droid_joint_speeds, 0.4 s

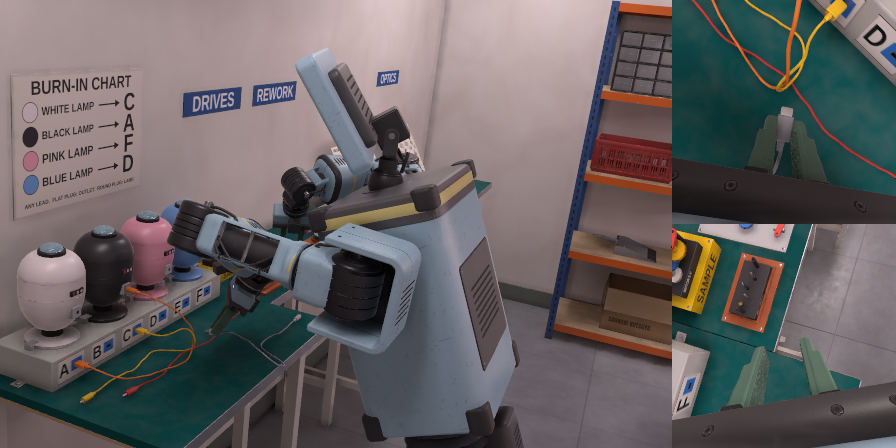R joints 128 64 -107 122 -109 97 -61, 457 -383 183, 21 -40 -89, -88 -47 0, 34. L joints 118 -2 -114 98 -110 86 -44, 459 -12 70, 42 27 -86, 53 -85 -1, 16. Torso joints 444. Base. Camera -322 1352 807, 34 -90 -28, -92 -38 10

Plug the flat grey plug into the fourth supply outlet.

[0.00, 0.00, 0.00, 0.00, 0.00, 0.00, 0.00, 0.69, -0.07, -0.10, -0.05, -0.53, -0.16, -0.48, -0.94, 1.00, 0.000, 0.000, 0.000, 0.000]
